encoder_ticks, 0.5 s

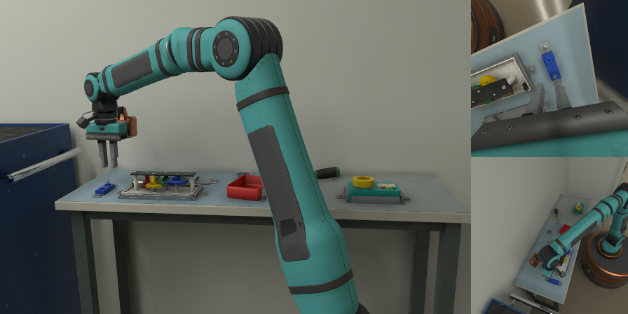R joints -53 16 88 0 76 64, 515 605 83, 0 0 -100, 19 98 0, 21. Camera -713 104 379, 97 10 -22, 10 -99 -2
1444,2233,3046,2048,2910,2778,21

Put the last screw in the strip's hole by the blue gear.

1441,2252,3058,2049,2879,2742,21
